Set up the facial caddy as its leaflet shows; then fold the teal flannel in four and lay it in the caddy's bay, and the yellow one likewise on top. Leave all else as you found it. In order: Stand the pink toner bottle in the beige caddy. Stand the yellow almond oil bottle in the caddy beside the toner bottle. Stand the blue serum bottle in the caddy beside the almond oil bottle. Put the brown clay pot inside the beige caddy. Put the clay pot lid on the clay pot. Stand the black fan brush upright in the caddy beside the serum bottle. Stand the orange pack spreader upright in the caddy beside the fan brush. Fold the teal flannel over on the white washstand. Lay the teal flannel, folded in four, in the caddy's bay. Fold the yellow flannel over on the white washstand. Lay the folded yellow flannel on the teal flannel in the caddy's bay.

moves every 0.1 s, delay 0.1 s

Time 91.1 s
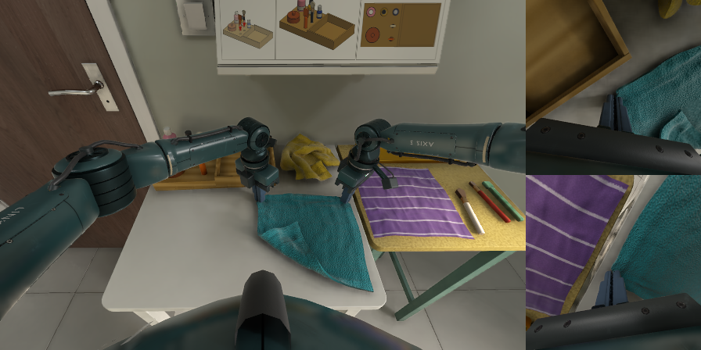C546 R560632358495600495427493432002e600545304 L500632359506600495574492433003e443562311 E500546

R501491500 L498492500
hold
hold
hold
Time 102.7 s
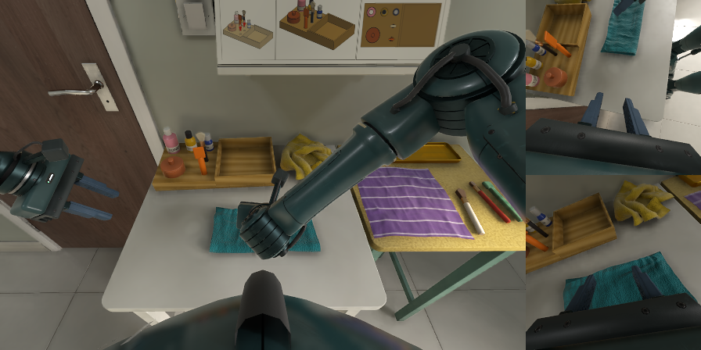C546 R504617339502568573600503495064e558528315 L427595325547585523501525403036e369539245 E500546

R495499499504495497500
hold
hold
hold
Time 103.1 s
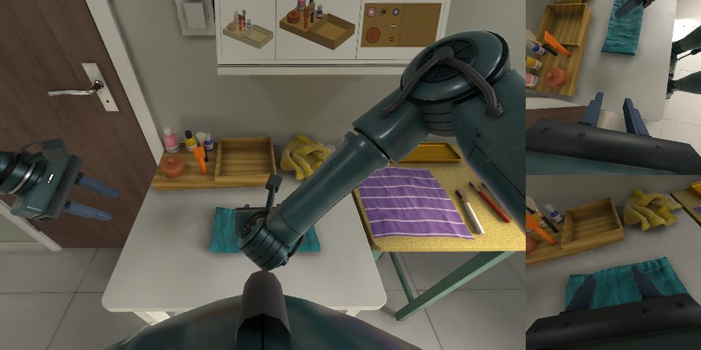C546 R502616339499564577600500502064e554529315 L427595325547585523501525403036e369539245 E500546

hold
hold
hold
hold
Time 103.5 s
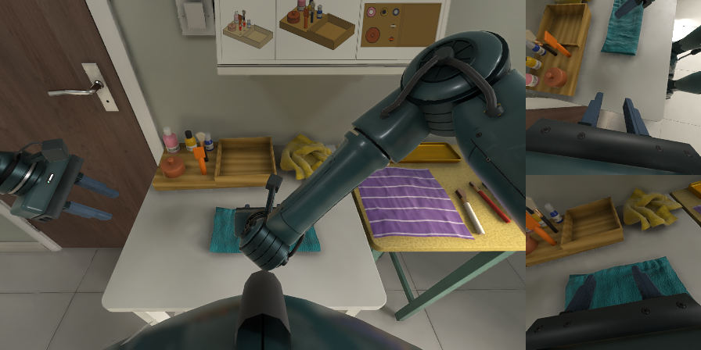C546 R502616339499564577600500502064e554529315 L427595325547585523501526403036e369539245 E500546

R501504499
R502508498500501500500
R504515496500502500500
R505520494500502500500
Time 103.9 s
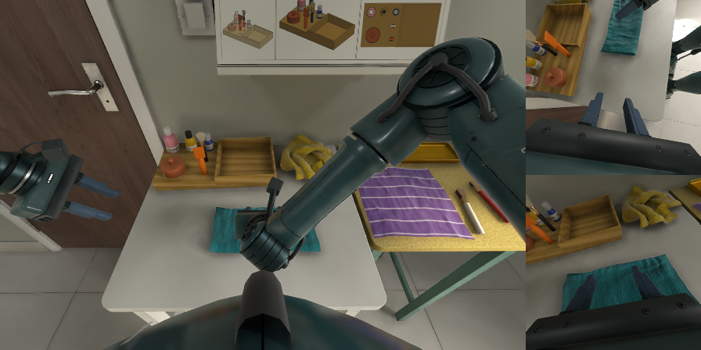C546 R503619338500564577600500501064e554530315 L427595325547585523501525403036e369539245 E500546

R504522495500502500500
R503521497
R501516499
R500510500
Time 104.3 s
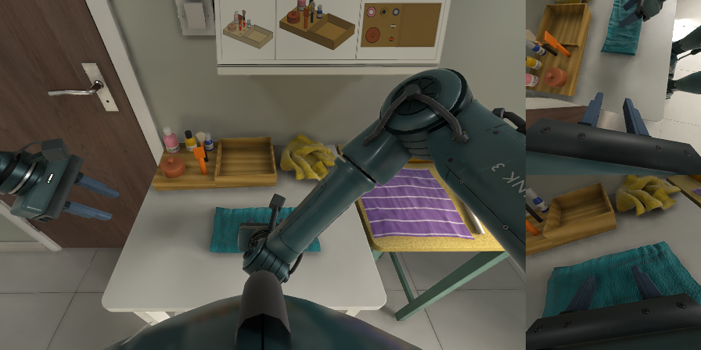C546 R505628336501564577600500498064e552538315 L427595325547585523501525403036e369539245 E500546

R500505500
hold
hold
R500500500500500500490
